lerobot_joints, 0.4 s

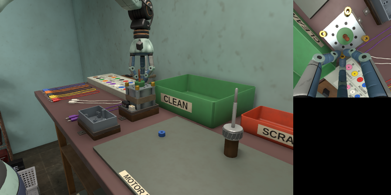R joints -23 44 69 -7 71 -85, 531 212 122, -13 -13 -98, -36 93 -7, 8, tips 0 -12 147, 13 4 147, -9 7 146. Torso joints 288. Base. Camera 93 -427 300, 55 77 -31, 80 -59 -5
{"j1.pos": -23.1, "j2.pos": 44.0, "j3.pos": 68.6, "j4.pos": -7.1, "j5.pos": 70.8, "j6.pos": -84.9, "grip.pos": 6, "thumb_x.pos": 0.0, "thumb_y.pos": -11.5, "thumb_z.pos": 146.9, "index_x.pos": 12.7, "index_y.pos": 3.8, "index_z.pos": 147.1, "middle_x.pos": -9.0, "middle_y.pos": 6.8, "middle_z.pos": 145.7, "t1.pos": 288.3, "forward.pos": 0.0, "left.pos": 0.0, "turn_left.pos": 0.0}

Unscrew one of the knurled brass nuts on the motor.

{"j1.pos": -23.3, "j2.pos": 43.9, "j3.pos": 68.7, "j4.pos": -7.3, "j5.pos": 70.7, "j6.pos": -139.2, "grip.pos": 0, "thumb_x.pos": 0.0, "thumb_y.pos": -0.3, "thumb_z.pos": 141.1, "index_x.pos": -1.8, "index_y.pos": -1.5, "index_z.pos": 139.8, "middle_x.pos": 1.8, "middle_y.pos": 0.2, "middle_z.pos": 139.7, "t1.pos": 288.3, "forward.pos": 0.0, "left.pos": 0.0, "turn_left.pos": 0.0}
